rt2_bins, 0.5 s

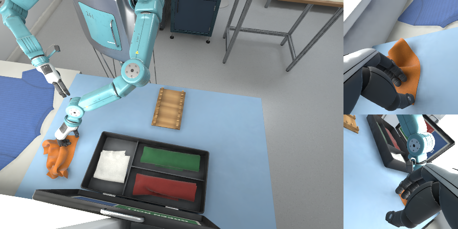R 441 -21 978, 10 18 -98, 46 86 21, 39, tips 15 20 124, 21 74 126, 4 74 126. L 604 101 866, 3 -1 -100, -94 34 -3, 27, tips 15 -26 125, 21 -68 125, 4 -68 125. Base. Camera 647 639 1683, -42 -19 -89, -47 88 3

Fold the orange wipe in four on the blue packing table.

0 128 128 128 128 128 128 151 128 128 128 128 128 128 128 128 128 129 127 128 129 135 128 244 129 114 124 128 136 126 128 134 127 128 128 128
